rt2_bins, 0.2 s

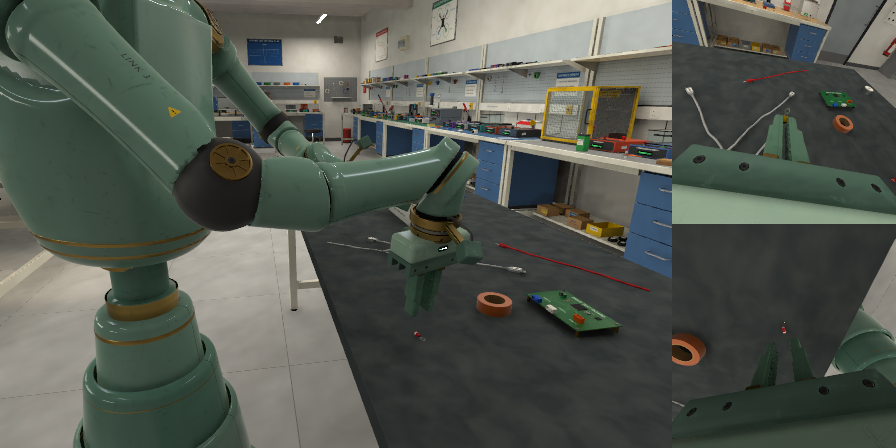R 500 -108 54, -8 12 -99, -80 -60 -1, 20. L 498 194 134, 91 -2 -40, -2 -100 2, 6. Base. Camera 416 -692 354, -7 96 -29, 100 7 0

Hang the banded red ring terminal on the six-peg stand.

0 127 128 124 128 128 128 210 128 128 128 128 128 128 255 128 128 128
